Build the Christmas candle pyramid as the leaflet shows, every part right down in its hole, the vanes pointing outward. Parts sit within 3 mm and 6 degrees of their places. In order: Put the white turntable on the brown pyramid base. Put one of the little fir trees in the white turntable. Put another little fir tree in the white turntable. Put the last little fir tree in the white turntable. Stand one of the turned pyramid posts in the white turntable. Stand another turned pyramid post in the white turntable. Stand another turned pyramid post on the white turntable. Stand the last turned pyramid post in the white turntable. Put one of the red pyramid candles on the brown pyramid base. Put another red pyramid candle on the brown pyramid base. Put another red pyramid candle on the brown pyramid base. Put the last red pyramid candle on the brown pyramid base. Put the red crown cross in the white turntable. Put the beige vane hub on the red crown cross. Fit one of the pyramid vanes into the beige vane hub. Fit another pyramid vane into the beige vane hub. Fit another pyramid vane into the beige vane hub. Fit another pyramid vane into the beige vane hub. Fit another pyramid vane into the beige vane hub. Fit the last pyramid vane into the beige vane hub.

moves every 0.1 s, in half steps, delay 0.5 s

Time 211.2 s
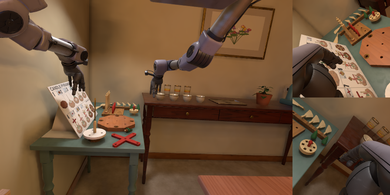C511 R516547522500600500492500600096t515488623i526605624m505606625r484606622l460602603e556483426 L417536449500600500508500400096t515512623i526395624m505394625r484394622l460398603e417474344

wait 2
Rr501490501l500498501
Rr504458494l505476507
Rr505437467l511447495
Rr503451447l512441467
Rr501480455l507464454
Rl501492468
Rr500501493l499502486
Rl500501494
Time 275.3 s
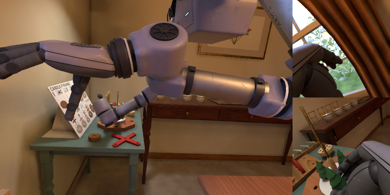C511 R453577490454552572584500554023t515525624i522562626m505565625r488543556l472540551e522517444 L457513315439579498576558530096t515512623i526395624m505394625r484394622l460398603e585502315

hold
R499500498
hold
hold
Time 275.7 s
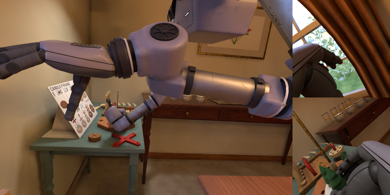C511 R456579493442541571577500563023t515525624i522562626m505565625r488543556l472540551e528519447 L458513315439579498576558530096t515512623i526395624m505394625r484394622l460398603e585502315

R501502502500500497500
R503504500502500493500
R503506500
R501508502
R501510502
R500510500
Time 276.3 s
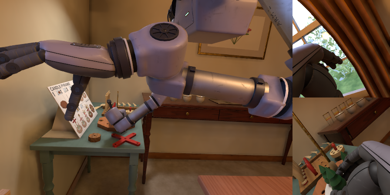C511 R455579493442541570577500564023t515525624i522562626m505565625r488543556l472540551e528519447 L457513315439579498575558530096t515512623i526395624m505394625r484394622l460398603e585502316

R500510500
R500510500
R500508500
hold
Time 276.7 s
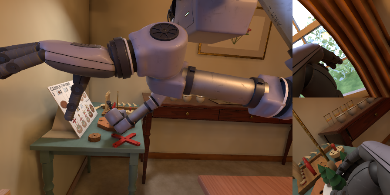C511 R456580494443541571577497564023t515525624i522562626m505565625r488543556l472540551e527519447 L457513315439579498575558530096t515512623i526395624m505394625r484394622l460398603e585502316

hold
Rt502513497m500492497
hold
R500500500502500499500t501507499i500497499m500496499
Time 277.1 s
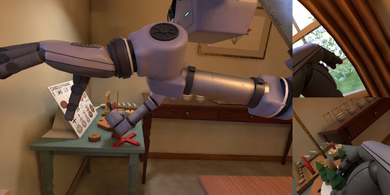C511 R456582494443541571577497564023t515525624i522562626m505565625r488543556l472540551e525518447 L458513315439579498575558530096t515512623i526395624m505394625r484394622l460398603e585502316

Rt499500500i500499500m500501500
Rt499500500i500501500
Rt500499500m500501500
Ri500501500m500501500
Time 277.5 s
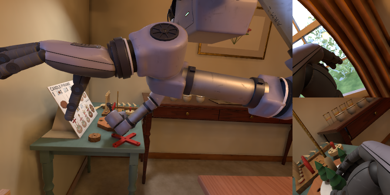C511 R456583494443542571577497564023t515525624i522562626m505565625r488543556l472540551e525518447 L458513315439579498575558530096t515512623i526395624m505394625r484394622l460398603e585502316

Rt500499500i500501500m500501500
Rt500495500i500505500m500505500
Rt500493500i501511500m500508500r500498505l500499504
Rt500496500i501509500m500506500r500499505
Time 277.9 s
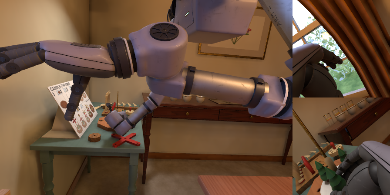C511 R456583494443541571577496564027t515523625i522564626m505567626r488543556l472540551e525518447 L457513315439579498575558530096t515512623i526395624m505394625r484394622l460398603e585502316

Rt500499500r500500506l500499505
Rt500502500r500499505l500499504
Ri500502500r500499505l500499504
Rr500499503
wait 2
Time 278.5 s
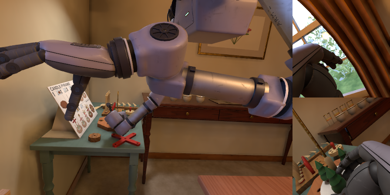C511 R456583494443541571577496564041t515518625i523573626m505574626r488541560l473539555e525518447 L457513315439579498575558530096t515512623i526395624m505394625r484394622l460398603e585502316

R508480491
R515460480498502501500
R512452480498510507500
R501454489497520512500i500499500
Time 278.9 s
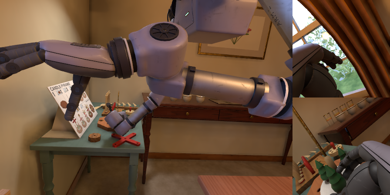C511 R456583493443541571577496564040t515519625i523574626m505574626r489540566l473538559e525518447 L457513315439579498575558530096t515512623i526395624m505394625r484394622l460398603e585502316

R489460499495528517500
R484468502494532518500
R482474504494534518500
R481474505492534519500
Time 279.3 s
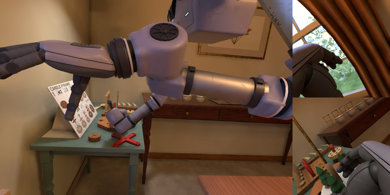C511 R458576491445541572579498562040t515519625i523575626m505574626r489540566l473538559e531519445 L458513314439579498576558530096t515512623i526395624m505394625r484394622l460398603e585502316

R481476505492534519500
R478476504491534517500
R475476504491534517500
R474478505491534517500
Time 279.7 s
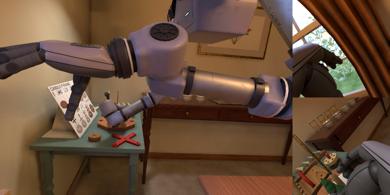C511 R456569491456538581590511543040t515519625i523574626m505574626r489540566l473538559e524518443 L458513315439579498575558530096t515512623i526395624m505394625r484394622l460398603e585502316

R472478509488534517500
R469476512488534517500
R465476514488532517500
R462478517487532515500
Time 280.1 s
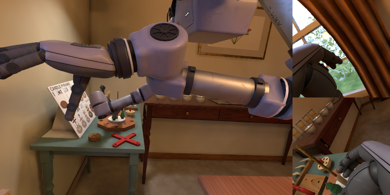C511 R452564492472539588595525519040t515519625i523574626m505574626r489540566l473538559e514515444 L457513315439579498575558530096t515512623i526395624m505394625r484394622l460398603e585502316

R460478521485530517500
R458476528485532520500
R460476534485532520500
R460478539485530520500
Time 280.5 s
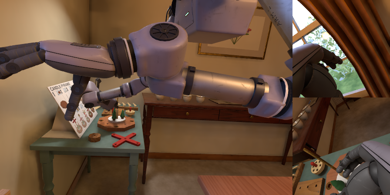C511 R446559495488544589592538493040t515519625i523574626m505574626r489540566l473538559e502512448 L457513315439579498575558530096t515512623i526395624m505394625r484394622l460398603e585502316

R461480541485530520500
R464482541485530520500
R466482544483528521500
R469484547484528522500
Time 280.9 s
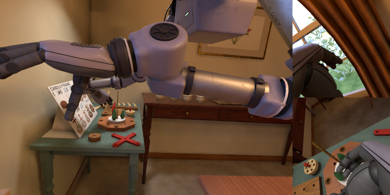C511 R439555500502552585582548469040t515519625i523574626m505574626r489540566l473538559e490506455 L457513315439579498575558530096t515512623i526395624m505394625r484394622l460398603e585502315

R474486545485528520500
R476488544485528520500
R477490546484530522500
R482492545484530522500
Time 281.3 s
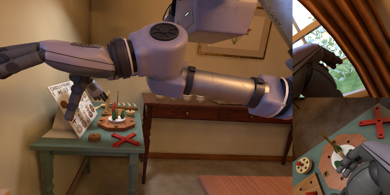C511 R431551508512562578565554447040t515519625i523574626m505574626r489540566l473538559e482499465 L457513315439579498575558530096t515512623i526395624m505394625r484394622l460398603e585502315

R486494541483528521500
R488496543483528521500
R489498541483528521500
R492498539483528521500
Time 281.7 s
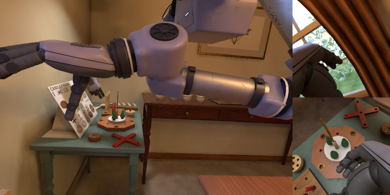C511 R426549518517572567544556429040t515519625i523574626m505574626r489540566l473538559e477492476 L457513315439579498575558530096t515512623i526395624m505394625r484394622l460398603e585502315

R496500536483528521500
R498502537485528520500
R501506537485530520500
R503506536483530521500
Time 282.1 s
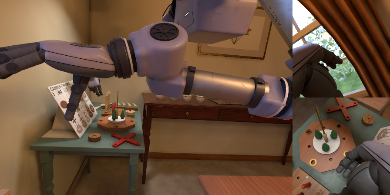C511 R423549526519582554519551416040t515519625i523574626m505574626r489540566l473538559e477488487 L457513315439579498575558530096t515512623i526395624m505394625r484394622l460398603e585502315

R505504532482530519500
R508504529484530518500
R509504528484530518500
R512504529481530518500
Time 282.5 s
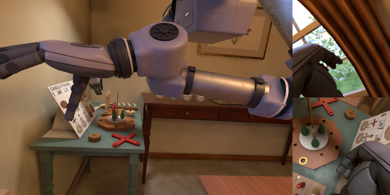C511 R423549533517590541494543410040t515519625i523574626m505574626r489540566l473538559e481486497 L457513315439579498576558530096t515512623i526395624m505394625r484394622l460398603e585502315

R514502525481530518500
R516502523480530516500
R520502520480530513500
R519504518480530513500
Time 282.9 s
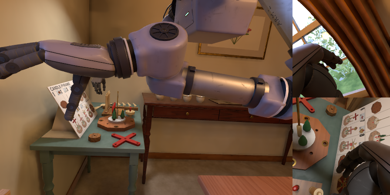C511 R424550539512596527469529410040t515519625i523574626m505574626r489540566l473538559e489486507 L457513315439579498576558530096t515512623i526395624m505394625r484394622l460398603e585502315

R520516512480526510500
R517530509483520508500
R510538503
R504536502
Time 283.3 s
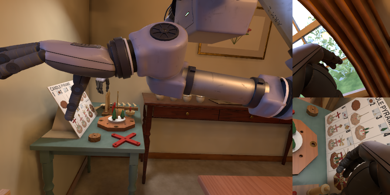C511 R427551543505599511447512416040t515519625i523574626m505574626r489540566l473538559e500485516 L457513315439579498576558530096t515512623i526395624m505394625r484394622l460398603e585502315

R499522498
R500510500500500500500
hold
hold
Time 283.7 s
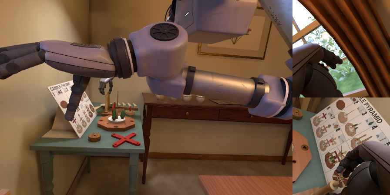C511 R430556545500600500435500424040t515519625i523574626m505574626r489540566l473538559e505485519 L458513315439579498576558530096t515512623i526395624m505394625r484394622l460398603e585502315

Rt500502500i500498500m500498500
Rt500506500i499494500m500494500
hold
Rt500505500i499494500m500494500
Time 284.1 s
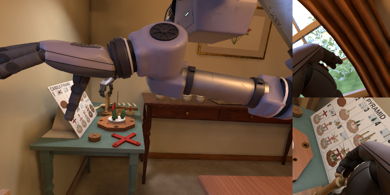C511 R430559544500600499435500424040t515519625i523574626m505574626r489540566l473538559e502485518 L457513315439579498575558530096t515512623i526395624m505394625r484394622l460398603e585502316

Rt500505500i499494500m500494500
Rt500505500i499494500m500494500
Rt500505500i499494500m500494500
Rt500505500i499494500m500494500
Rt500505500i499493500m500494500
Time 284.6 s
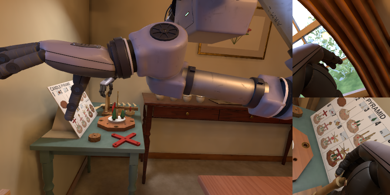C511 R430559544500600500435500424028t515525625i522568626m505568626r489540566l473538559e502485518 L457513315439579498575558530096t515512623i526395624m505394625r484394622l460398603e585502316

Rt500500499i500499499m500494499
R500500500t500505499i500496499m500498499
Rt501511497i500494498m500497498r500500499l500500499
Rt501515496i499493498m500497498r500500497l500500497
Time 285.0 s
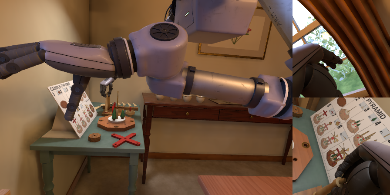C511 R430559544500600500435500424015t515531625i522561626m505560626r489540566l473538559e502485518 L457513315439579498575558530096t515512623i526395624m505394625r484394622l460398603e585502316

Rm500495498
R500496500t502512497r500500497l500500498
R500482500i499492498r500500497l500500498
R502468499500502500500t502513496l500500498
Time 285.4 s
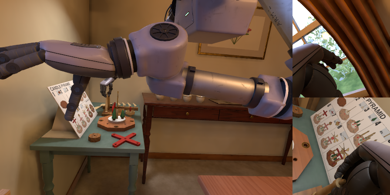C511 R430559544500600500435500424013t515531625i521559626m505558626r489540566l473538559e502485518 L457513315439579498575558530096t515512623i526395624m505394625r484394622l460398603e585502316

R505468483500504500500i499492497r500500497l500500498
R509476460500508500500m500495497l500501498
R518480432500514500500t502514496i499491497m500494497r500501497l500501498
R523478413500520500500l500501498
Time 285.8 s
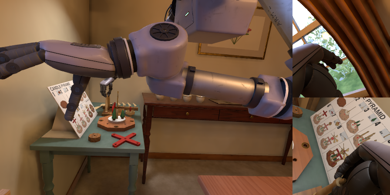C511 R430558544500600500435500424012t515532625i521559626m505557626r489540561l473538556e504485518 L457513314439579498575558530096t515512623i526395624m505394625r484394622l460398603e585502316

R526476401498524501500t502516495i499490497r500501498l500501498
R527476395498526501500m500494497r500501499
R530478393497526500500r500501499l500501499
R532484391497524500500r500501499
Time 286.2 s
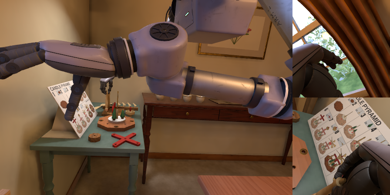C511 R432552537500600501430501428011t515532624i521559626m505557625r488541558l473539553e518486524 L457513315439579498576558530096t515512623i526395624m505394625r484394622l460398603e585502315

R533496393496524501500
R533508396497526502500
R529516411498522501500
R522518424500516500500
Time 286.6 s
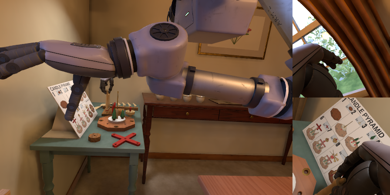C511 R438547516501600501419501442011t515532624i521559626m505557625r488542556l472540551e535483528 L458513315439579498576558530096t515512623i526395624m505394625r484394622l460398603e585502315

R513522452500508500500
R507522477
R504516492
hold
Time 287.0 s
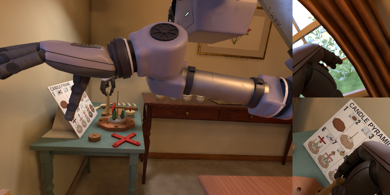C511 R444548494500600499410499457011t515532624i521559626m505557625r488543555l472540551e546495517 L458513314439579498576558530096t515512623i526395624m505394625r484394622l460398603e585502316

hold
hold
hold
R498502501499500498500
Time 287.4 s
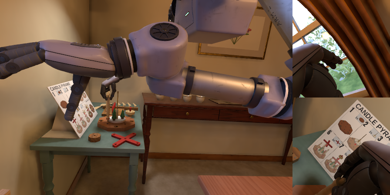C511 R447552487500600499408499460011t515532624i521559626m505557625r488543555l472540551e549504507 L458513315439579498575558530096t515512623i526395624m505394625r484394622l460398603e585502316

R498506501496500498500
R500506500494500499500
R500506500
R500508500
R500510500
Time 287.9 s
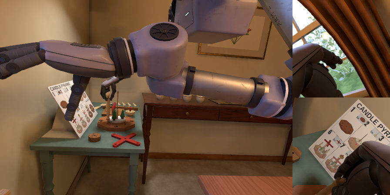C511 R446552487500600499408500460011t515532624i521559626m505557625r488543555l472540551e549504507 L458513315439579498575558530096t515512623i526395624m505394625r484394622l460398603e585502316

R500512500
R500512500
R500512500
R500512500
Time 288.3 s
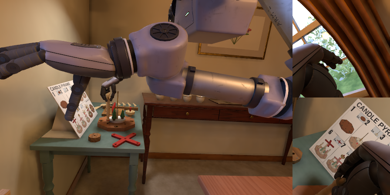C511 R446553487501600496408499460011t515532624i521559626m505557625r488543555l472540551e548504507 L457513315439579498575558530096t515512623i526395624m505394625r484394622l460398603e585502316

R500512500
R500510500
R500506500
hold
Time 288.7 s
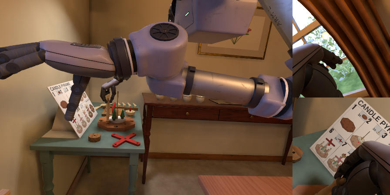C511 R446556487500600496408499460011t515532624i521559626m505557625r488543555l472540551e548505505 L457513315439579498575558530096t515512623i526395624m505394625r484394622l460398603e585502316

hold
Rt501512496i499492497m500496498
Rt500504499i500497499m500499499
Rt500499500i500501500m500501500
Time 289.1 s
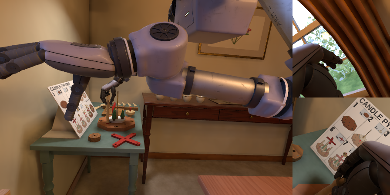C511 R446558487500600496408499460011t515532624i521559626m505557625r488543555l472540551e548506504 L457513315439579498575558530096t515512623i526395624m505394625r484394622l460398603e585502316

hold
Ri500501500m500501500
Rt500499500i500501500m500501500
Rt500497500i500503500m500503500
Rt500493500i501508499m500508500r500499503l500499502
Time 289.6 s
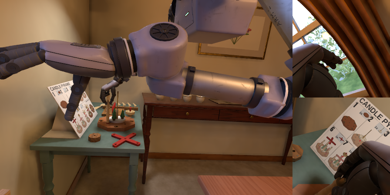C511 R446558487500600496408499460013t515531625i522560626m505558625r488543555l472540551e548506504 L457513315439579498575558530096t515512623i526395624m505394625r484394622l460398603e585502316

Rt500492500i501510499m500510500r500498506l500499504
Rt500495500i501507499m500508500r500498508l500499504
Rt500499500l500499505
Rr500500504l500499504
R500498500i500499500l500499503
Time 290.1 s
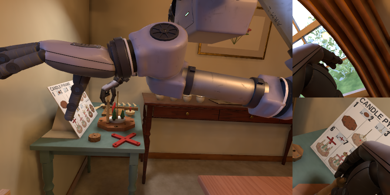C511 R446558487501600496408499460019t515528625i522563626m505561625r488543556l472540551e548506504 L457513315439579498575558530096t515512623i526395624m505394625r484394622l460398603e585502316

R500482500l500499502
R500464503r500500501
R494466518500504500500
R486480534500510500500
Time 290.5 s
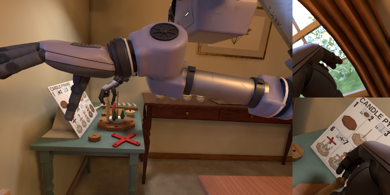C511 R446558487501600496408499460033t515522625i523571625m505570625r489540564l473539557e548506504 L457513315439579498575558530096t515512623i526395624m505394625r484394622l460398603e585502316

R476490557500516500500
R468492576500520500500
R465494591501524502500
R467498597503526500500
